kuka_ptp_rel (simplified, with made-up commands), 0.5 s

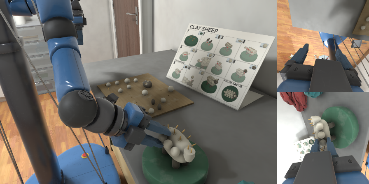R joints 91 -2 81 56 -82 -9, 256 -560 110, 82 -6 -57, -57 1 -82, 27. L joints 0 -40 142 0 -106 0, 177 216 201, -7 0 -100, 0 -100 0, 94. Torso joints 831. Base. Camera 59 -916 454, 32 82 -47, 92 -38 -4

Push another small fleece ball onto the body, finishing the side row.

R: PTP_REL {A1 0.10, A2 -2.79, A3 6.63, A4 -4.03, A5 -4.55, A6 3.84}
R: GRIP(31.3)
L: PTP_REL {A1 0.34, A2 0.00, A3 -0.03, A4 0.01, A5 0.02, A6 -0.34}
